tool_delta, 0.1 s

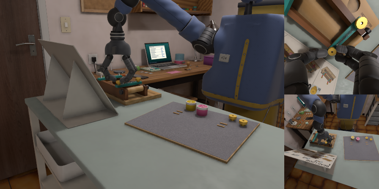R -102 229 950, 0 100 0, 97 0 -24, 21, tips 0 -22 158, 15 21 160, -15 21 160. Base. Camera 319, 0 29 96, 100 0 0

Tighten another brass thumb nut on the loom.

R499500499500500452501t500500500i500500500m500500500 B500500500
